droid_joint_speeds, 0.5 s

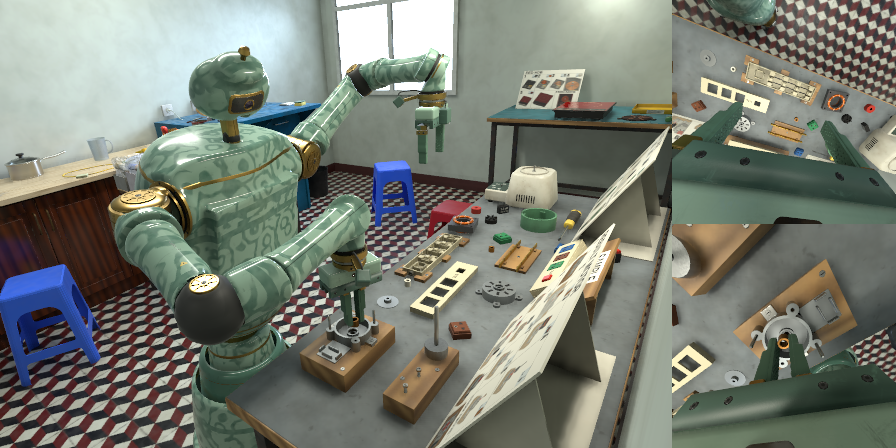R joints 95 26 -84 114 -136 118 78, 435 -68 86, 1 0 -100, -51 -86 0, 15. L joints 1 122 28 106 162 -114 66, 426 386 301, 0 0 -100, 0 100 0, 110. Torso joints 230. Base. Camera 807 -653 581, -51 76 -39, 85 53 -8

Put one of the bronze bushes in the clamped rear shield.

[-0.04, 0.00, -0.04, 0.04, -0.05, -0.02, 0.05, 1.00, 0.00, 0.00, 0.00, 0.00, 0.00, 0.00, 0.00, 0.00, 0.000, 0.000, 0.000, 0.000]
